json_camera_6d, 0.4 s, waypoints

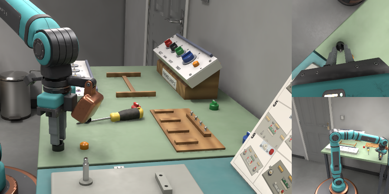R -214 98 1008, -5 95 31, 27 -29 92, 23. Base. Camera 448, 4 -95 -31
{"arm": {"position": [-0.214, 0.098, 1.008], "rotation": [-0.963, -0.125, 0.239, 0.265, -0.291, 0.919], "gripper": 0.023}, "base": [0.000, 0.000, 0.000]}

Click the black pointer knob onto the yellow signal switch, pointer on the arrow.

{"arm": {"position": [-0.214, 0.102, 1.010], "rotation": [-0.963, -0.124, 0.239, 0.265, -0.291, 0.919], "gripper": 0.000}, "base": [0.000, 0.000, 0.000]}
